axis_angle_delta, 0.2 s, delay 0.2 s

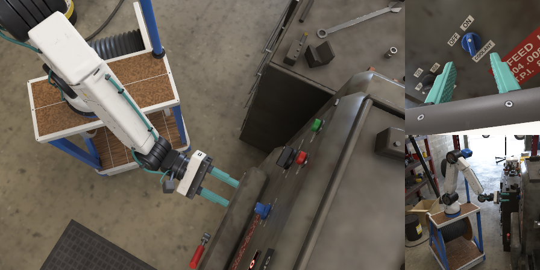R 724 298 1078, 71 71 0, 58 -58 -57, 50. Camera 787 211 1862, -28 8 -96, 29 96 0

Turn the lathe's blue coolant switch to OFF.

position: 3.4 3.5 0.1; rotation: 0.75 0.37 -0.55 0.8
